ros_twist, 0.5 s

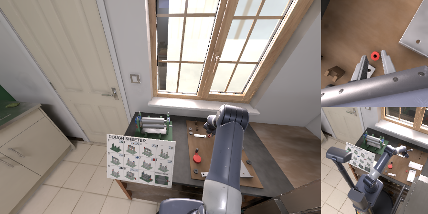R 650 -201 56, 25 -23 -94, -68 -73 0, 32. Base. Camera 28 162 798, 78 8 -61, 10 -99 0

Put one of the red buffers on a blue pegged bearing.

twist: {linear: {x: 0.001, y: 0.000, z: -0.048}, angular: {x: 0.00, y: 0.00, z: 0.00}}
gripper: {position: 0.032}
cmd_vel: {linear: {x: 0.000, y: 0.000}, angular: {z: 0.000}}
